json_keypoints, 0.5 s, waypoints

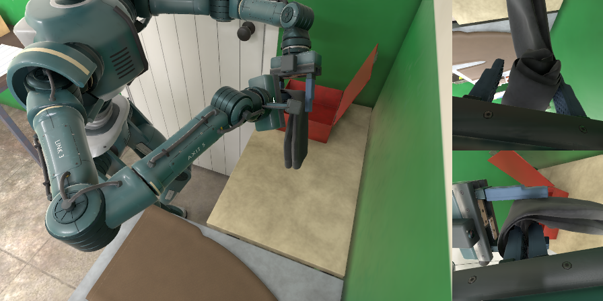R 547 -141 310, 61 66 -45, 20 -67 -71, 5. L 557 -140 290, 1 -72 -69, 84 -37 40, 62. Base. Camera 457 -685 752, -8 65 -75, 100 8 -4
{"right": {"points": [473.8, -219.3, 363.9, 544.2, -132.4, 318.8, 549.2, -149.1, 301.2]}, "left": {"points": [555.4, -53.8, 373.6, 591.3, -155.4, 306.8, 522.8, -125.3, 274.1]}, "base": [0.0, 0.0, 0.000]}

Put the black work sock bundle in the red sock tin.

{"right": {"points": [471.2, -222.6, 355.1, 544.9, -134.0, 320.3, 550.0, -146.4, 305.4]}, "left": {"points": [550.8, -59.5, 382.5, 591.7, -155.6, 310.6, 525.6, -122.9, 275.6]}, "base": [-0.2, 0.0, 0.000]}
